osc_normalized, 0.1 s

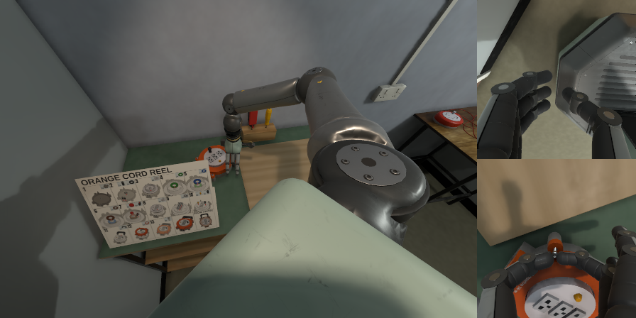R 495 -423 854, -2 2 -100, -64 77 3, 3, tips 0 -13 130, 23 78 145, 0 8 131, -23 78 145. L 121 283 435, 1 -1 -100, 1 -100 1, 13, tips 0 17 145, 23 -15 147, 0 -15 147, -23 -15 147. Base. Head -46 52. Camera 106 -55 1538, 43 -44 -79, -72 -70 0

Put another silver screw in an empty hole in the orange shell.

[0.000, 0.000, 0.000, 0.000, 0.000, 0.000, 1.00, 0.000, -0.009, 0.007, 0.000, 0.000, 0.000, 0.000, 0.006, 0.010, 0.000, 0.000, 0.000, 0.000, 0.000, 0.000, 0.000, 0.000, 0.000, 0.78, 0.000, 0.000, 0.000, 0.000, 0.000, 0.000, 0.000, 0.000, 0.000, 0.000, 0.000, 0.000, 0.000, 0.000, 0.000, 0.000, 0.000]
